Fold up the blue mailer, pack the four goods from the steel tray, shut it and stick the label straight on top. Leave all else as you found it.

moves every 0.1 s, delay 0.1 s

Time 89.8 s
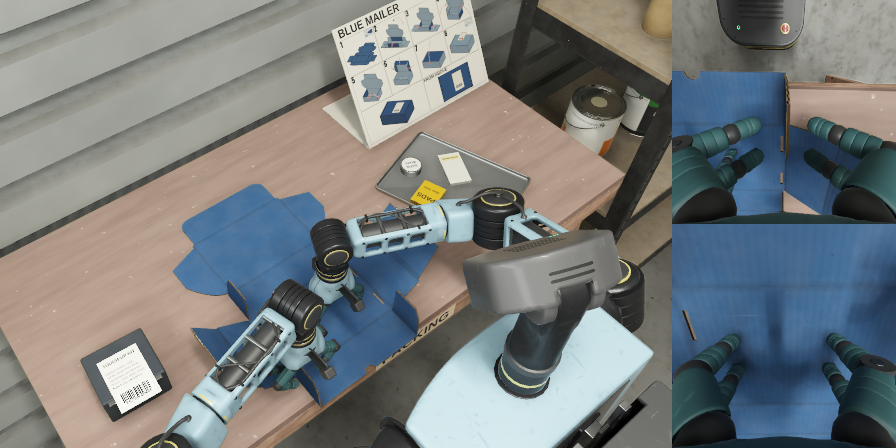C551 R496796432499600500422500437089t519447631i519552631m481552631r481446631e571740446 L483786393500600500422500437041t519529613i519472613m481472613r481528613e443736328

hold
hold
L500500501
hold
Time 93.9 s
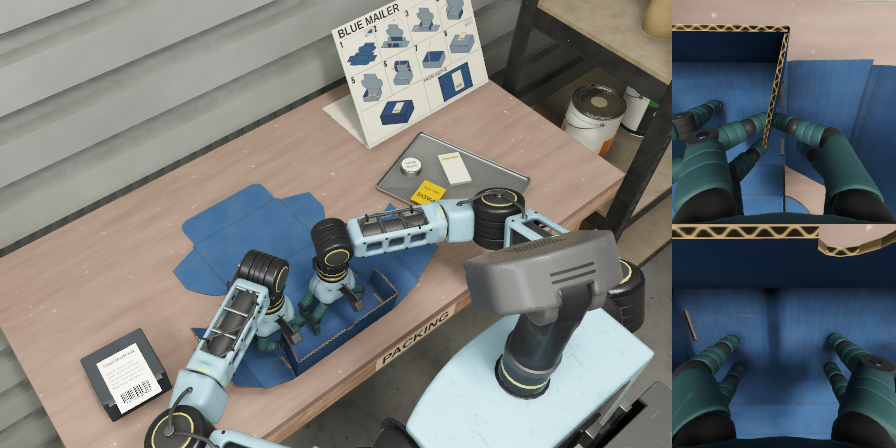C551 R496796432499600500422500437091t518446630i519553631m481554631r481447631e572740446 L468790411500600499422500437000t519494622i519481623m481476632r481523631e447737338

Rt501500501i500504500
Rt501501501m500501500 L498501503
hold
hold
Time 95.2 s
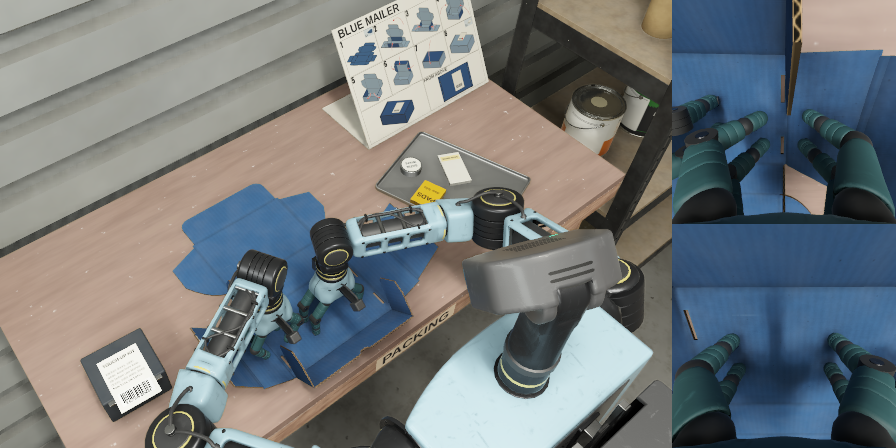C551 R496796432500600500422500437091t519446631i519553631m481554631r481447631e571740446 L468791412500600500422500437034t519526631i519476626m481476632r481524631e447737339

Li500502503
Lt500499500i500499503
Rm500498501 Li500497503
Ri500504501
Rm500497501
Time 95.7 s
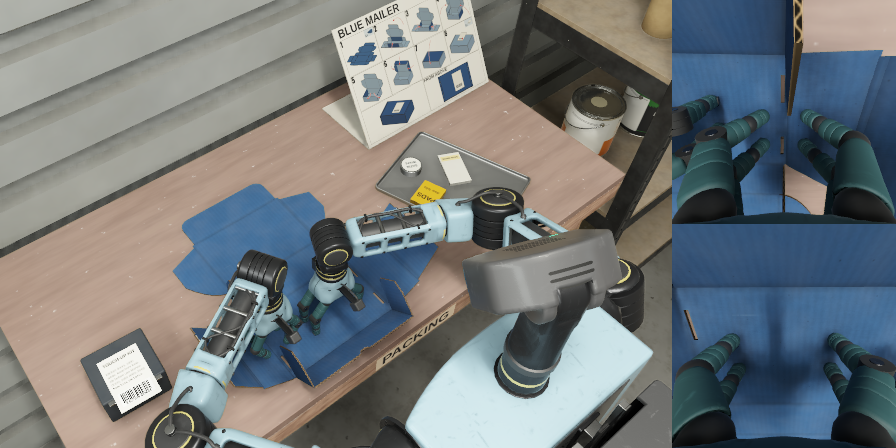C551 R496796432500600500422500437091t519446631i519553631m481554631r481447631e571740446 L468791412500600500423500437032t519525631i519477631m481476632r481524631e447737339

Rt500504500
R501511499
Ri500503500m500498500 L499501500
hold
Ri500503499
hold
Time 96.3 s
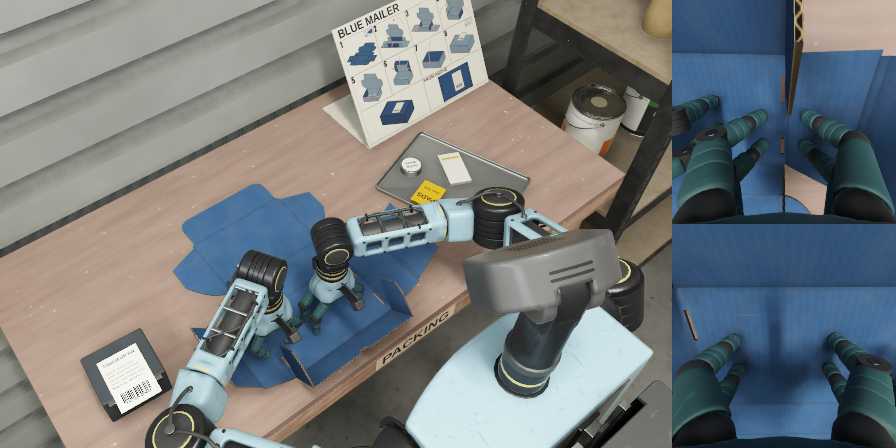C551 R496796432500600500422500437089t519448631i519553632m481552631r481447631e572740446 L468791412500600500423500437033t519525631i519476631m481476632r481524631e447737339

Rt500502500
Rm500499500
Rt500501501
L499499502
Rm500500499 L497496505
Rm500501500 L492493512
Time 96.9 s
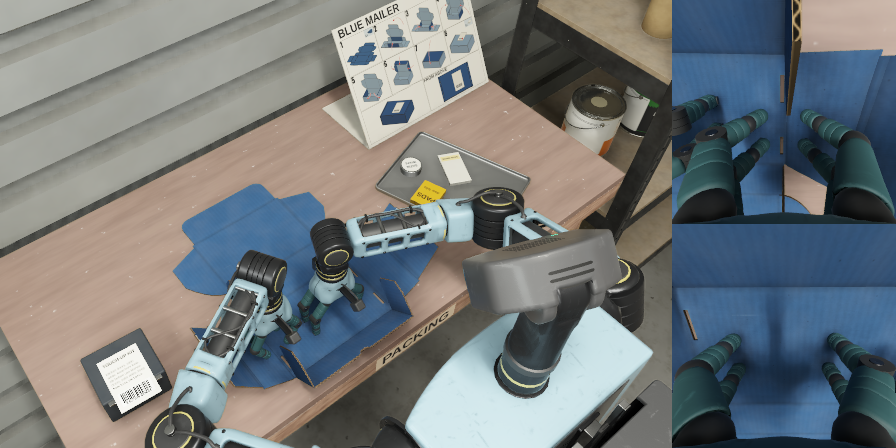C551 R496796432500600500422500437089t519448631i519553631m481552631r481447631e571740446 L467791412500600500423500437033t519525631i519476631m481476632r481524631e447737339

L486489520
L480488527
Rt500501500 L477489531
L475491532
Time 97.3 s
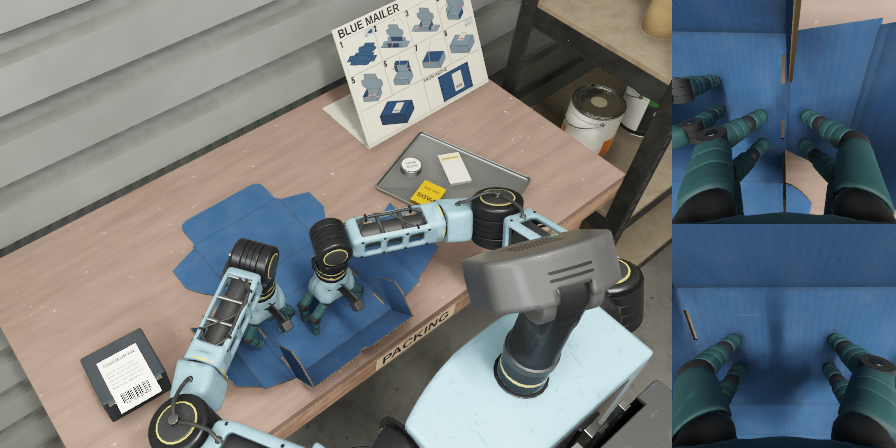C551 R496796432500600500422500437089t519448631i519553631m481552631r481447631e571740446 L463788417500600500423500437033t519525631i519476631m481476632r481524631e448735343

L475493531
L478495527
Rt499500500 L484497521
Rr500500499 L490498513
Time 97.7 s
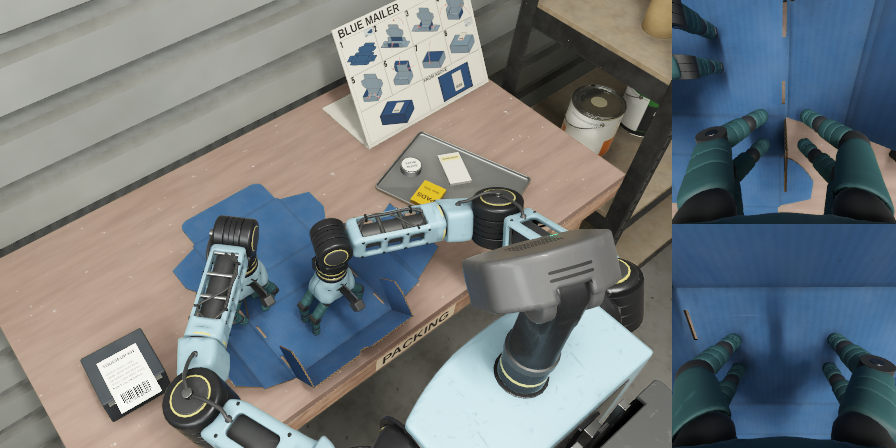C551 R496796432500600500422500437089t519448631i519553631m481553631r481447631e571740446 L455785428501600499422500437033t519525631i519476631m481476632r481524631e452732352

hold
Rm500501501 L497500502
hold
Rt500499501r500500501
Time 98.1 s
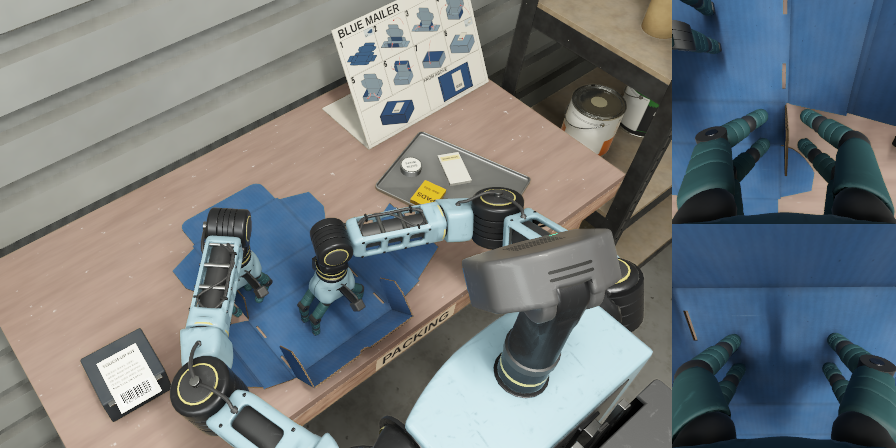C551 R496796432500600500422500437089t518447631i519553631m481553631r481447630e571740446 L453784431500600500423500437033t519525631i519476631m481476632r481524631e454731355

hold
Lt500498500i500502500m500507500r500492500
Ri500501500m500502500 Lm500515496r500484496
Lm500516495r500485495
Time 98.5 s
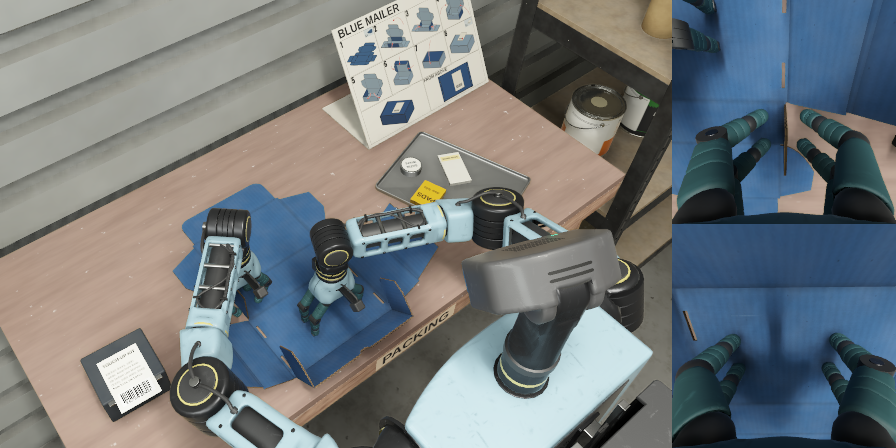C551 R496796432500600500422500437092t518447631i519555631m481552631r481447631e571740446 L453784431500600500423500437031t519524631i519476631m481479632r481521631e454731355

Ri500499500m500503500 Lm500515495r500485495
Rt501500500 Lm500515493r500485493
Lm500514493r500486493
Ri500498500 Lm500514493r500486493
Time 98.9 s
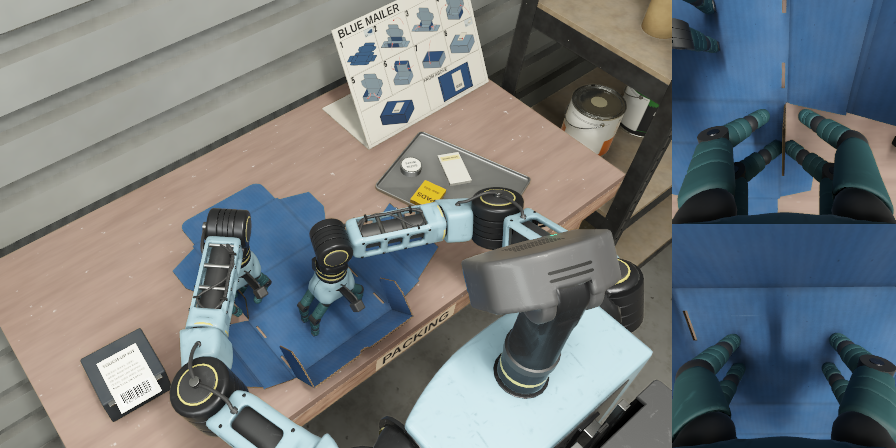C551 R496796432500600500422500437092t518447631i519555631m481552631r481446631e571740446 L452785431500600500423500437029t519523631i519477631m481493627r481507627e454731355

Rm500504500 Lm500514493
Rr500501499 Lr500486493
Ri500498501
hold
Ri500497501
Rr500500501
Rm500505501
Ri500496501
Rm500505500 L501500500
Rt500500501 L502499498
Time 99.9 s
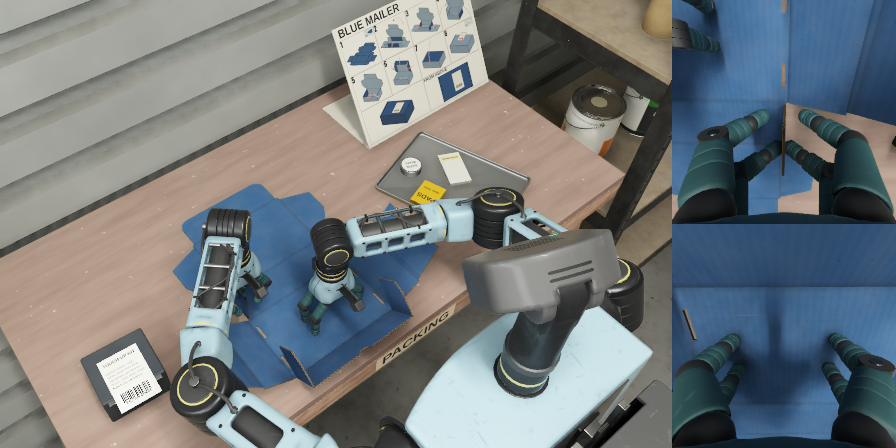C551 R496796432499600500422500437091t519447631i519554631m481552632r481447631e572740446 L453785431500600500423500437029t519523631i519477631m481493627r481507627e454731355

Ri500497500m500505499r500499500 L504497495
Rm500506499 L507495491e493496492
L510495486e491498488
L514495482
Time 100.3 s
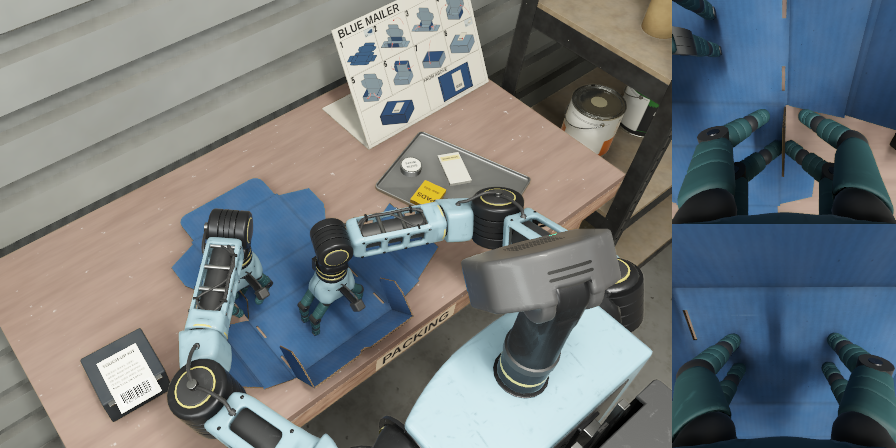C551 R496796432500600500422500437090t519447631i519553631m481552632r481447631e571740446 L454784430500600500423500437029t519523631i519477631m481493627r481507627e453731353

L516497479
L518500477
Rm500506499 L518504476
Rm500507499 L519508476
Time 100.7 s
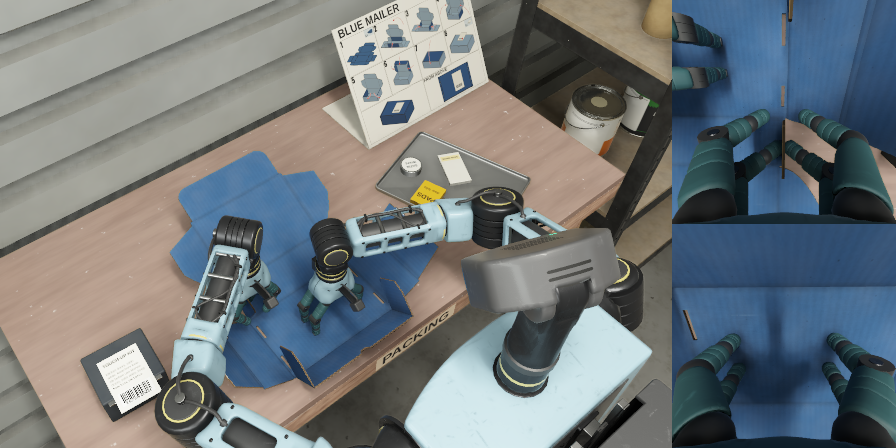C551 R496796432500600500422500437090t519447631i519553631m481552631r481447631e571740446 L458782424499600501423500437029t519523631i519477631m481493627r481507627e449731348

L518512478
Rr500499499 L517516479
Rt501500500 L515519482
L512521485
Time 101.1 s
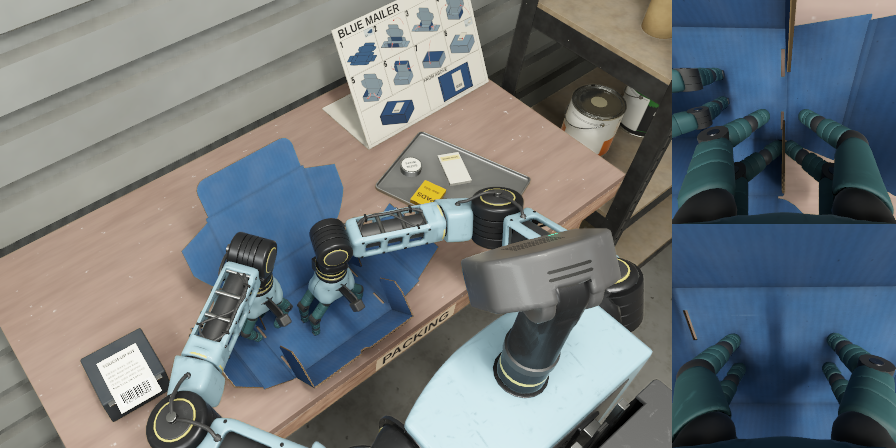C551 R496796432500600500422500437090t519447631i519553631m481553631r481447631e571740446 L464785416499600501423500437029t519523631i519477631m481493627r481507627e447734342

R501507500m500507499 L509519489
R501501500r500500501 L505514493
R501495500t500499500
R501489500 L501504499
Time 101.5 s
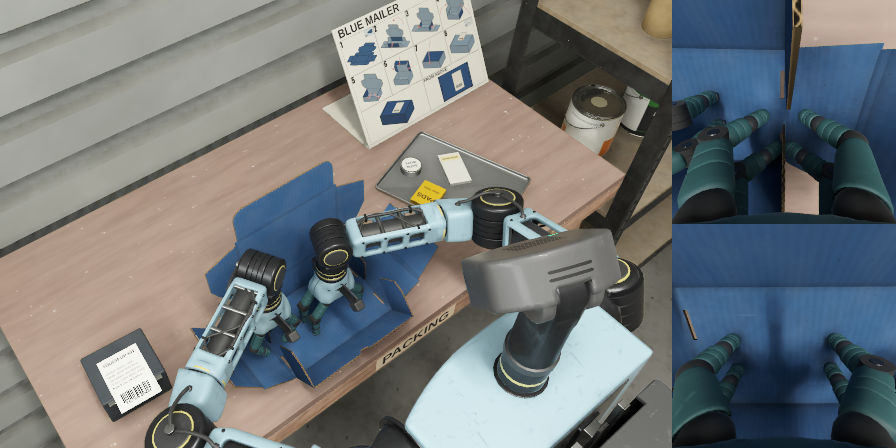C551 R496796432500600500422500437090t519447631i519553631m481556631r481446631e571740446 L467791412499600501423500437029t519523631i519477631m481493627r481507627e447737339

R501487500i500499500m500498500r500501500
R500490500i500501500m500495501
Ri500502500
Rt500501500
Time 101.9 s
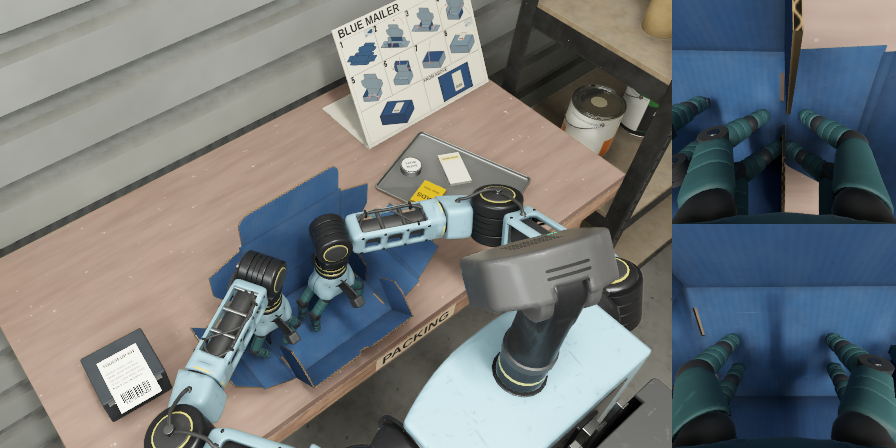C551 R496793432500600500422500437089t519446631i519551631m481557631r481447631e571739446 L467791412500600501423500437029t519523631i519477631m481493627r481507627e447737338

Rm500498500
hold
R502499499t500505500i500495500m500495500r500506500
R503493497t500512495i500489495m500489496r500512494
R506487493499500501500t500511493i500489494m500488494r500512492
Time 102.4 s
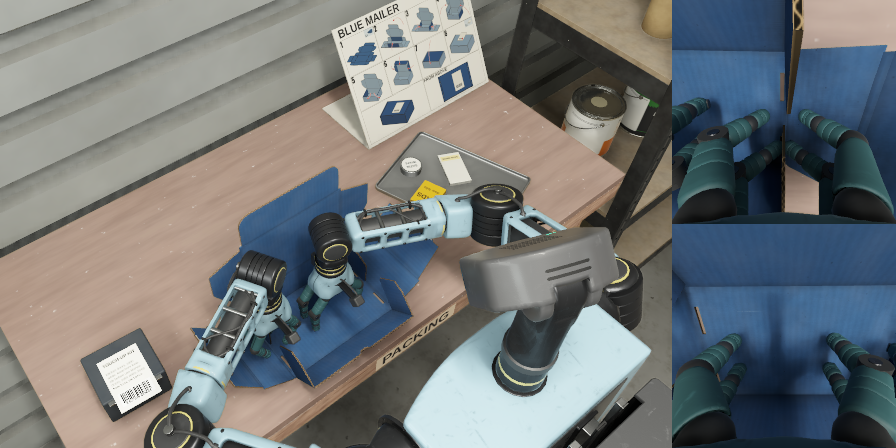C551 R496792432500600500422501437085t519450631i519551631m481552631r481450631e571738446 L467791412500600500422500437029t519523631i519477631m481493627r481507627e447737338

R512482481497500504500t500515485i500486487m500487488r500516485
R519481466494500508500t500515484i500484483m500483483r500516484
R524484453491500511500t500512487i500486485m500486485e529507509
R527487446489500512500t500503499i500493497m500492497r500506498
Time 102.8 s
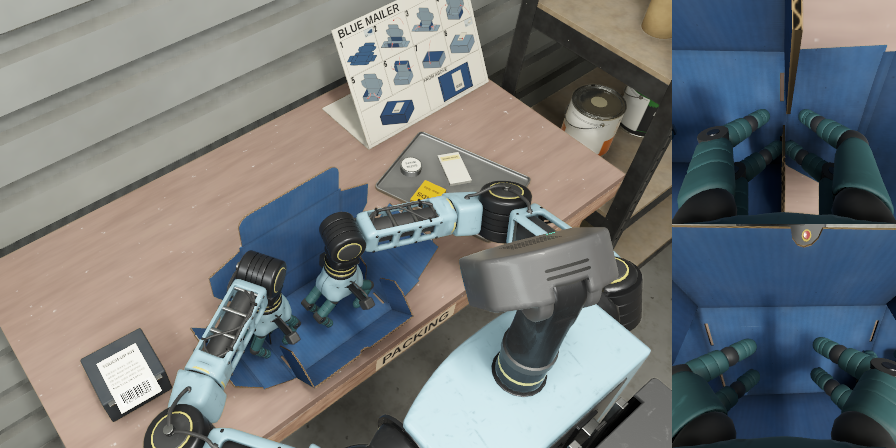C551 R500786425495600497422494437047t519469615i519533618m481533618r481469616e575738448 L467791412500600501422500437029t519523631i519477631m481493627r481507627e447737338

R527489443489500513500t500502498i500497497m500497497r500502497
R527491442489499512500t500505498i500493498m500494498r500506497
R523500443490499511500t500512493i500483491m500483491r500516491
R518512446491499509500t500502499i500497498m500497498r500503498
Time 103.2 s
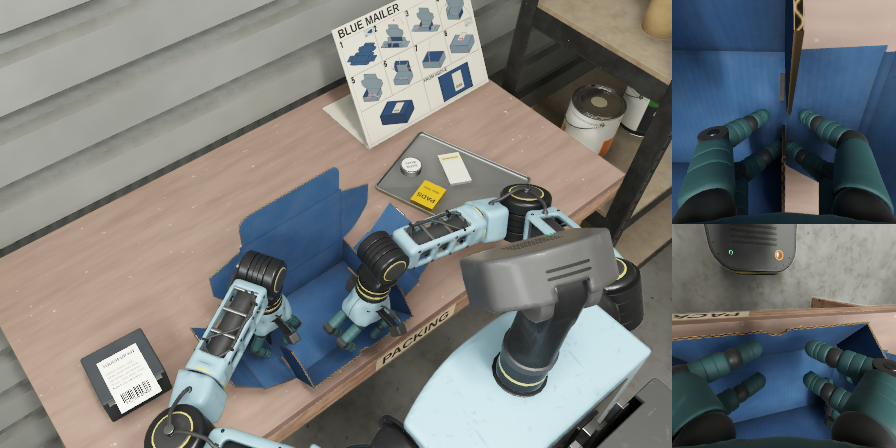C551 R509783406480597485425475439034t519475612i519525613m481526613r481475612e585742450 L467791412500600500422500437029t519523631i519477631m481493627r481507627e447737338

R510526456t500496500i500505499m500504499r500496500
R503535470t500494502i500509502
R496530488
R491520503r500497501
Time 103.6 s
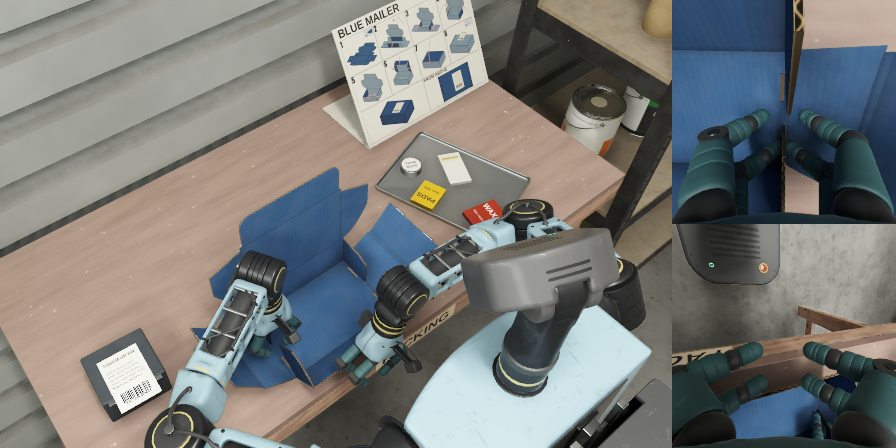C551 R511793392474594479427467440036t519474611i519526611m481526611r481475611e588750446 L467792412500600500422500437029t519523631i519477631m481493627r481507627e447737338

R488504513
R486493518
R484487521
R482489523
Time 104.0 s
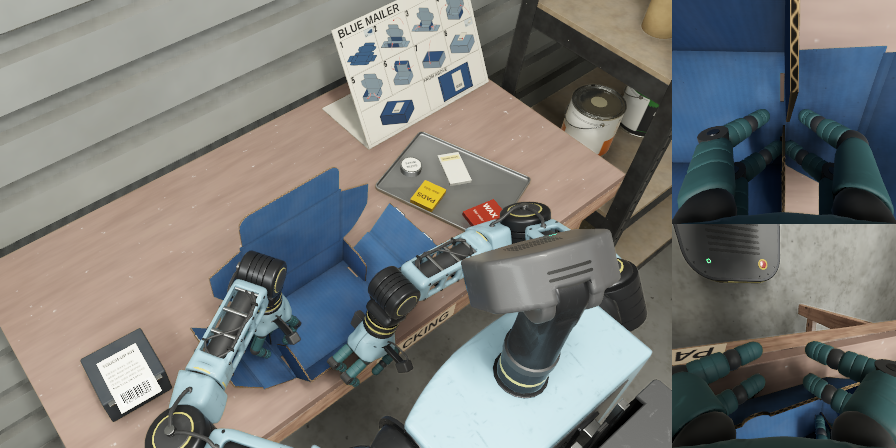C551 R508792396474594480427467441037t519473611i519527611m481527611r481473611e587750446 L467791412500600501423500437029t519523631i519477631m481493627r481507627e447737338

R482492523
R483495522
R487497517
R490499513
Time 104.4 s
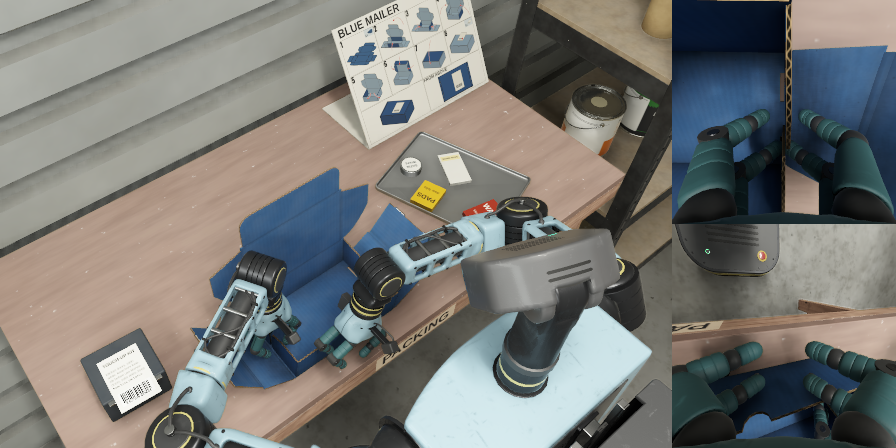C551 R501790404474594480427467440037t519473611i519527611m481527611r481473611e584747447 L467792412500600500422500437029t519523631i519477631m481493627r481507627e447737338

R495500507499500501500
hold
hold
R499500501
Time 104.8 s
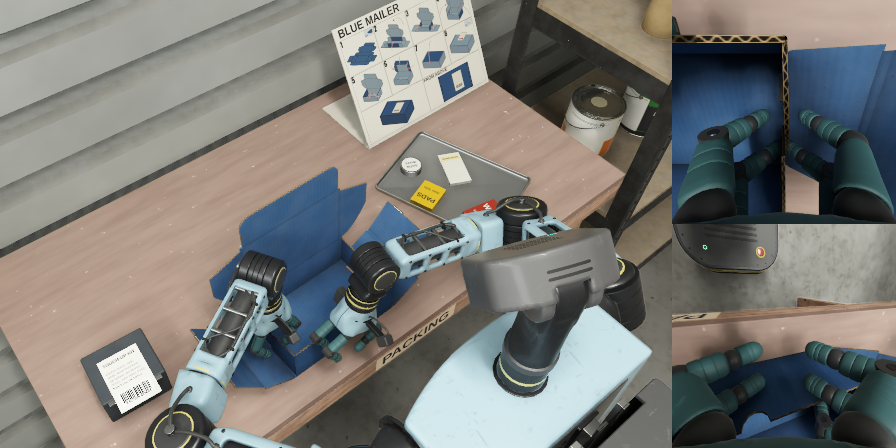C551 R500790405473594479427466441037t519473611i519527611m481527611r481473611e584747447 L467792412500600500423500437029t519523631i519477631m481493627r481507627e447737338

hold
hold
Lt500483498i500509500
Lt500477493i500515495
Rm500501501 Lt500477492i500515495
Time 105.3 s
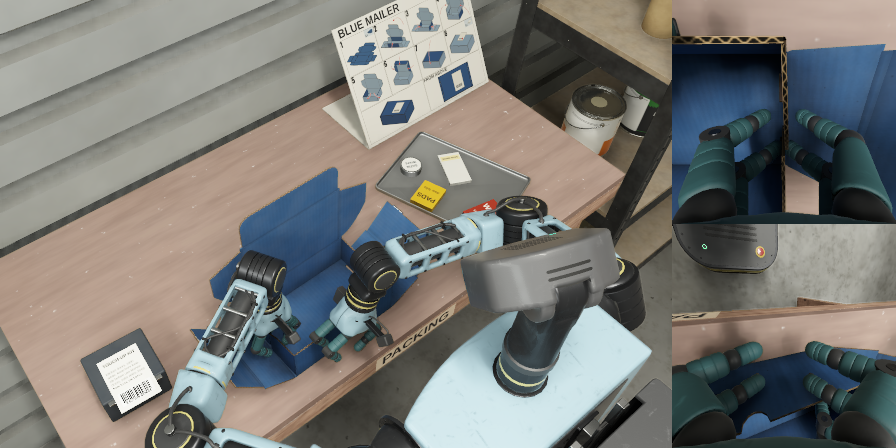C551 R500790405473594479427466441037t519473611i519527611m481527611r481473611e584747447 L467792412500600500423500437017t519515631i519481631m481493627r481507627e447737338

Lt500480490i500515494
Lt500481489i500514493
Lt500480487
Lt500479484i500516493
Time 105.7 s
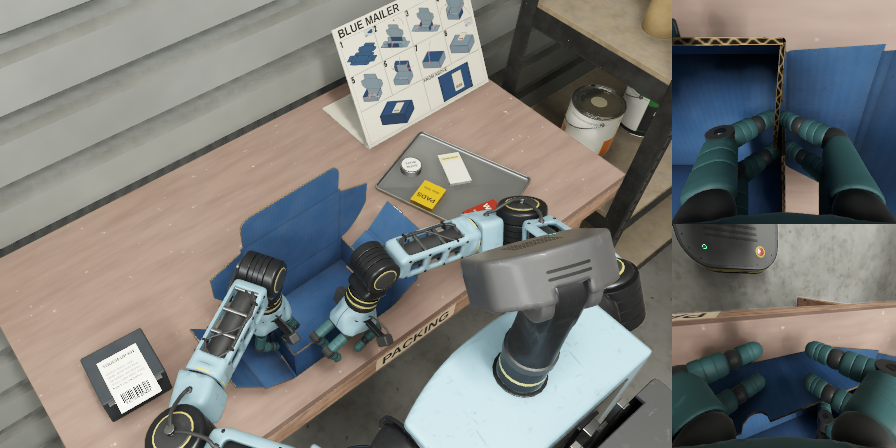C551 R500790406473594479427466441037t519473611i519527611m481527611r481473611e584747447 L467792412500600500423500437000t519499626i519486629m481493627r481507627e447737338

Lt500479481i500518492r500487493
Lt500479481m500513493
hold
hold
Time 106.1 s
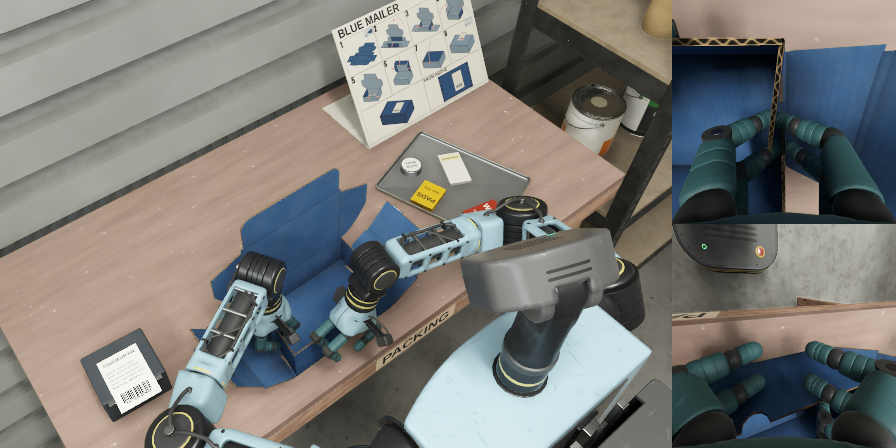C551 R500790406473594479427466441037t519473611i519527611m481527611r481473611e584747447 L467792412500600501422500437000t519496624i519483629m481493627r481507627e447737338

R503499499m500501500 L501501499
R508499498 L501502499500500501500
R516497496 L501503499502500502500
R525496496 L501504499503500503500
R535495504499501501500 L501505499503500503500
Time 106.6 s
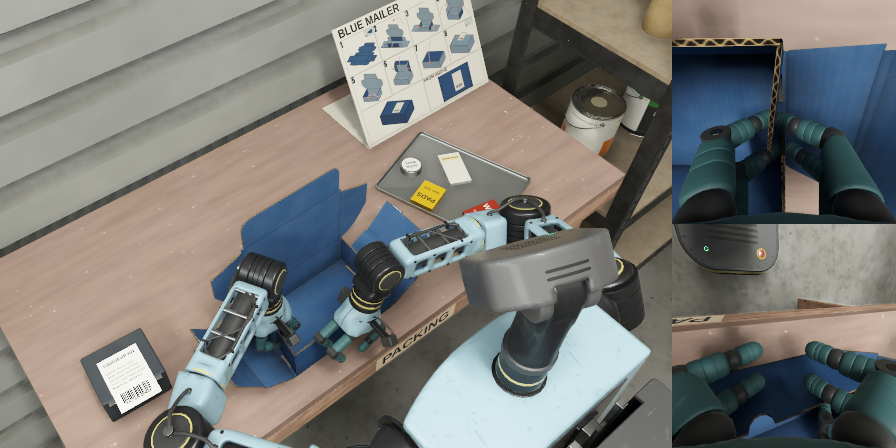C551 R503789405473594479427466441037t519473611i519527611m481527611r481473611e586747448 L467792412499600502422500437000t519496624i519483629m481493627r481507627e447737338

R543495515498502502500 L501506499503500503500
R548494527497503503500m500499500 L501507499503500504500
R550494534497503503500m500499500 L501508499504500504500
R551495538497504503500m500500499 L501509499t500493496
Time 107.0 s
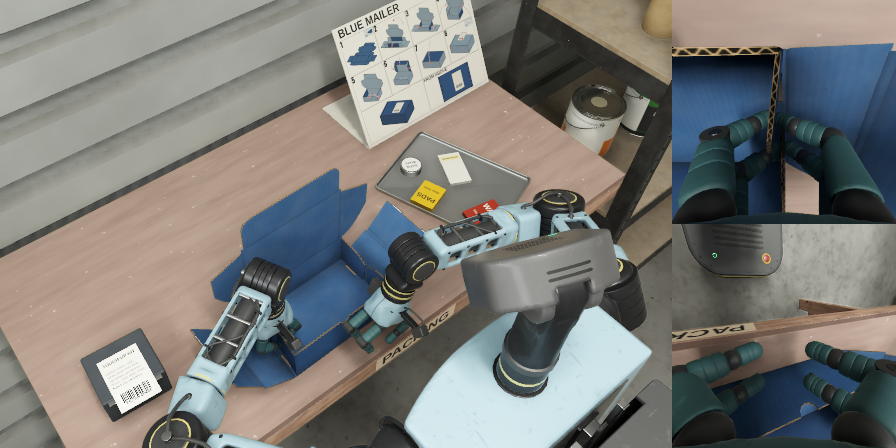C551 R517787410470593478427462443037t519473611i519527611m481527611r481473611e601746450 L467792412495600507422501437000t518496623i519483629m481493627r481507627e446738336

R551495539497504504500m500501500e573469492 L501509499502499503500t500487493
R551495540497504504500m500501500 Lt501484490
R550495540496504504500 Lt501483489
R549496540496504505500 Lt501482487
